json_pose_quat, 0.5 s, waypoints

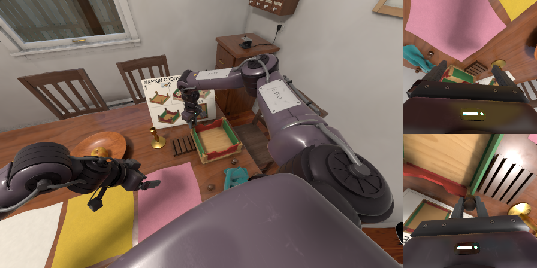R 581 -284 86, 0 0 -100, -26 97 0, 27. L 387 30 185, 17 -39 -91, 92 39 0, 110. Base. Head -33 52. Camera 115 -40 672, 52 -34 -79, -54 -84 0
{"right": {"position": [0.581, -0.284, 0.086], "rotation": [0.000, -0.132, 0.991, -0.001], "gripper": 0.027}, "left": {"position": [0.387, 0.030, 0.185], "rotation": [0.181, 0.539, 0.814, -0.119], "gripper": 0.110}, "base": [0.000, 0.000, 0.000], "head": [-0.576, 0.908]}

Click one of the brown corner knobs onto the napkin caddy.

{"right": {"position": [0.581, -0.283, 0.083], "rotation": [0.003, -0.132, 0.991, 0.000], "gripper": 0.001}, "left": {"position": [0.388, 0.030, 0.184], "rotation": [0.180, 0.539, 0.814, -0.118]}, "base": [-0.001, 0.000, 0.000], "head": [-0.571, 0.907]}
